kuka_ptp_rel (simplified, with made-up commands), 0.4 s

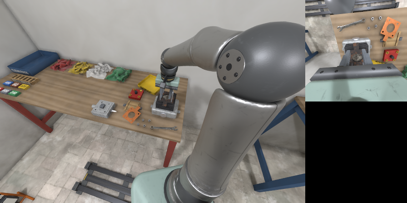R joints 31 9 32 115 -5 58 28, 452 -12 209, 0 0 -100, 42 91 0, 36. Torso joints 470. Head -10 48. Camera 10 137 680, 65 -11 -75, -17 -99 0

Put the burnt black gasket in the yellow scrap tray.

PTP_REL {A1 1.25, A2 5.02, A3 2.33, A4 4.16, A5 -4.69, A6 -7.73, A7 4.19}
